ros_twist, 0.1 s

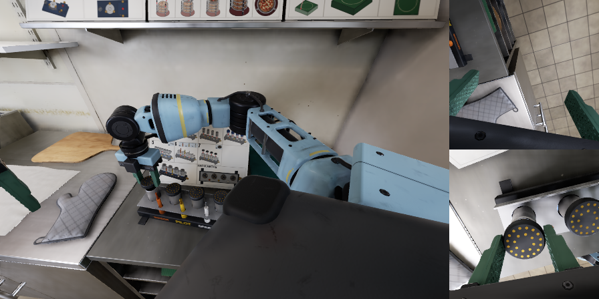R 532 -231 144, 0 0 -100, -92 -40 0, 49. L 432 31 339, 0 0 -100, 0 100 0, 110. Base. Head -55 36. Camera 120 -72 537, 46 -66 -59, -82 -57 0

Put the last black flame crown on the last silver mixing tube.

right_twist: {linear: {x: -0.003, y: 0.001, z: -0.003}, angular: {x: 0.00, y: 0.00, z: 0.00}}
right_gripper: {position: 0.039}
left_twist: {linear: {x: 0.000, y: 0.000, z: 0.000}, angular: {x: 0.00, y: 0.00, z: 0.00}}
left_gripper: {position: 0.110}
cmd_vel: {linear: {x: 0.000, y: 0.000}, angular: {z: 0.00}}
head: {pan: 0.00, tilt: 0.00}
